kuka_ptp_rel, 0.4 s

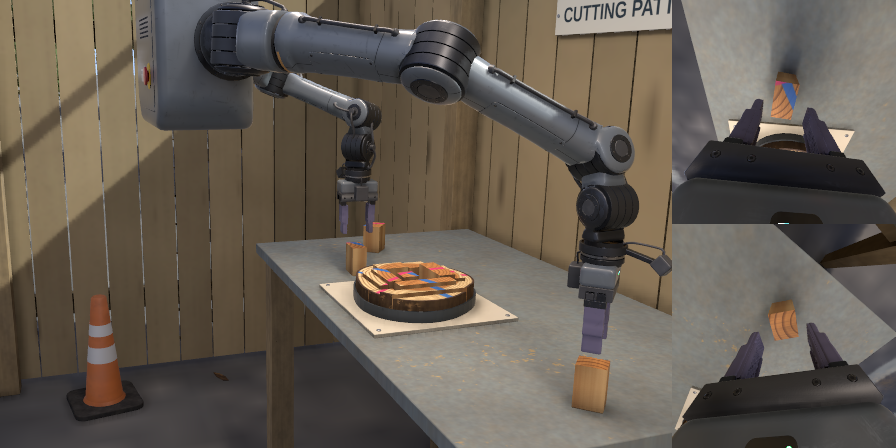R joints 86 54 -122 53 -59 18 -38, 506 -588 115, 0 0 -100, -74 -67 0, 62. L joints 76 43 -99 100 -73 -13 49, 445 226 119, 0 0 -100, 99 -11 0, 57. Torso joints 568. Base. Camera -254 -1421 520, 36 91 -21, 93 -36 1

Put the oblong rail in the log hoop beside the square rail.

L: PTP_REL {A1 -0.54, A2 -0.27, A3 -0.07, A4 -0.69, A5 0.49, A6 -0.28, A7 0.21}
